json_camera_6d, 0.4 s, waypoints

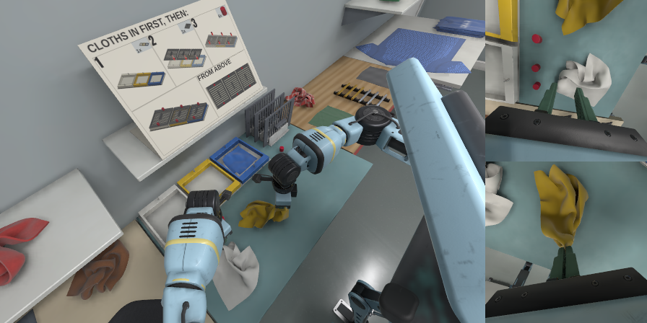R 139 154 775, 10 64 76, 9 -77 64, 2. L -77 243 702, 10 65 75, 72 48 -51, 34. Base. Camera 821, -9 -64 -76
{"right": {"position": [0.139, 0.154, 0.775], "rotation": [-0.991, -0.004, 0.133, 0.088, -0.767, 0.636], "gripper": 0.002}, "left": {"position": [-0.077, 0.243, 0.702], "rotation": [0.689, -0.590, 0.422, 0.719, 0.477, -0.506], "gripper": 0.034}, "base": [0.000, 0.000, 0.000]}

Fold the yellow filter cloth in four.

{"right": {"position": [0.153, 0.125, 0.795], "rotation": [-0.979, 0.200, -0.036, -0.175, -0.740, 0.649], "gripper": 0.000}, "left": {"position": [-0.048, 0.226, 0.733], "rotation": [0.688, -0.590, 0.422, 0.719, 0.476, -0.507], "gripper": 0.031}, "base": [0.000, 0.000, 0.000]}
